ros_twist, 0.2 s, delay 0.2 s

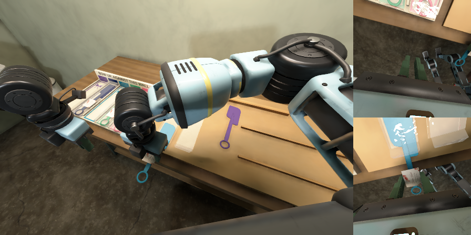R 411 45 42, 2 -1 -100, -51 -86 0, 41. L 451 236 79, 0 0 -100, -50 -86 0, 14. Base. Head -8 49. Camera 219 -11 434, 65 -9 -75, -14 -99 0

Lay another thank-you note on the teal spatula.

right_twist: {linear: {x: -0.001, y: 0.000, z: -0.021}, angular: {x: -0.01, y: 0.00, z: -0.04}}
right_gripper: {position: 0.047}
left_twist: {linear: {x: 0.000, y: 0.000, z: 0.000}, angular: {x: 0.00, y: 0.00, z: 0.00}}
left_gripper: {position: 0.014}
cmd_vel: {linear: {x: 0.000, y: 0.000}, angular: {z: 0.00}}
head: {pan: 0.00, tilt: 0.00}
